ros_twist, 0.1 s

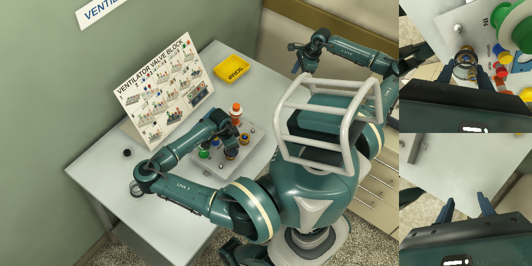R 439 -399 151, 13 21 -97, 86 -50 0, 53. L 349 16 101, -6 -26 -96, 97 -25 0, 49. Base. Camera -213 564 1299, 47 -33 -82, -59 -81 -1

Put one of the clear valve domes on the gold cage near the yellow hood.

right_twist: {linear: {x: 0.000, y: 0.000, z: 0.000}, angular: {x: 0.00, y: 0.00, z: 0.00}}
right_gripper: {position: 0.053}
left_twist: {linear: {x: 0.000, y: -0.001, z: -0.027}, angular: {x: 0.00, y: 0.00, z: 0.00}}
left_gripper: {position: 0.045}
cmd_vel: {linear: {x: 0.000, y: 0.000}, angular: {z: 0.00}}
